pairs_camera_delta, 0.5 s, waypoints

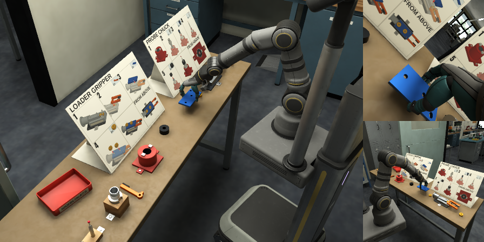R 35 -108 1592, 0 74 67, -88 -31 35, 53, tips 13 3 105, 18 68 105, 4 69 105. Base. Camera 1048, 1 -74 -67

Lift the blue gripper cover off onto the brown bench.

position x=+0 y=+37 z=+31 rotation rx=-0.1 ry=-0.1 rz=+0.1 grip=-15 thumb thumb_x=+0 thumb_y=+17 thumb_z=+0 index index_x=+0 index_y=-12 index_z=-1 middle middle_x=-1 middle_y=-6 middle_z=-1 | base forward=+0 left=+0 turn_left=+0.0
